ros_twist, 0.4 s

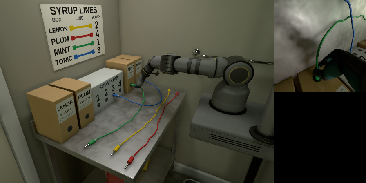R 618 -222 52, 71 -40 -58, 0 82 -57, 0, tips 15 32 104, 14 46 105, 6 38 53. Base. Camera 105 769 539, 41 -81 -43, -89 -45 0

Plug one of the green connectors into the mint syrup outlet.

twist: {linear: {x: -0.030, y: -0.002, z: 0.000}, angular: {x: 0.00, y: 0.00, z: 0.00}}
gripper: {position: 0.000}
thumb: {thumb_x: -0.001, thumb_y: -0.017, thumb_z: 0.005}
index: {index_x: -0.003, index_y: 0.019, index_z: 0.006}
middle: {middle_x: 0.000, middle_y: 0.000, middle_z: 0.003}
cmd_vel: {linear: {x: 0.001, y: 0.000}, angular: {z: 0.001}}
